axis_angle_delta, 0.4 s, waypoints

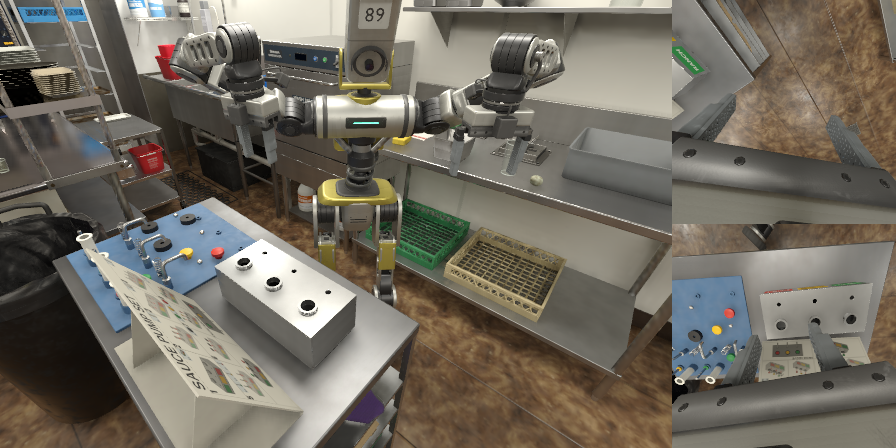R 385 -263 385, -6 5 -100, 57 82 0, 58. L 452 199 372, 0 0 -100, 0 100 0, 110. Base. Camera 1055 -130 646, -83 4 -55, 5 100 0

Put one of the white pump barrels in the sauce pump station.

right position: 1.4 -6.9 -4.2; rotation: 0.08 0.07 -0.99 26.1
base: 0.0 0.0 0.0
